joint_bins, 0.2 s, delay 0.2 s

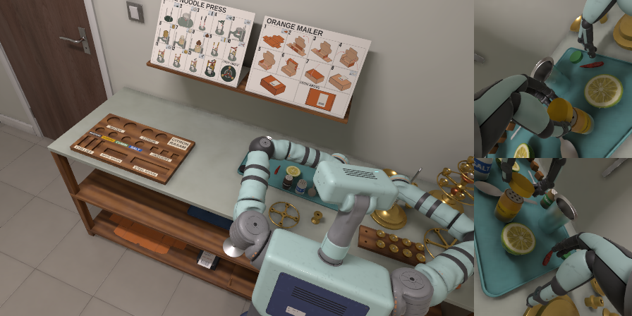R joints 97 70 -76 107 90 -61 53, 602 -151 75, 0 0 -100, 87 50 0, 78, tips 12 -6 105, 18 85 105, 3 84 105. L joints 115 42 -86 97 88 -81 101, 600 -6 100, 0 0 -100, -98 18 0, 36, tips 13 -14 104, 18 -63 105, 3 -62 105. Torso joints 121. Base. Camera -382 157 1056, 69 19 -70, 35 -93 9

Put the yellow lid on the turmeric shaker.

128 128 128 128 128 128 128 248 128 128 128 128 128 128 128 128 128 124 127 127 129 122 130 130 69 128 128 128 128 128 128 128 128 128 128 128 128 128
